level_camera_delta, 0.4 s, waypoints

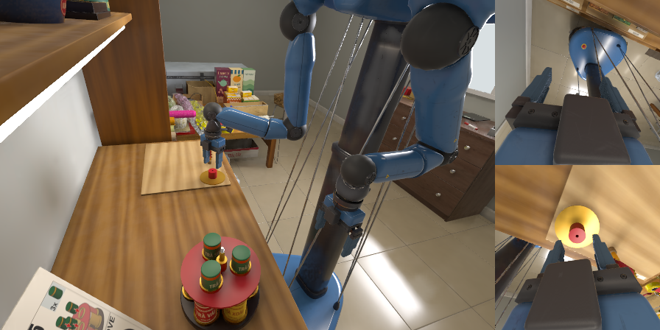R -106 558 901, 0 100 0, -83 0 56, 56. L 278 514 477, 0 100 0, -45 0 89, 94. Base. Camera 645, 4 53 85, 100 -8 0

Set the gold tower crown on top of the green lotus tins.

R500556500500500500500 L500500500 B500500500
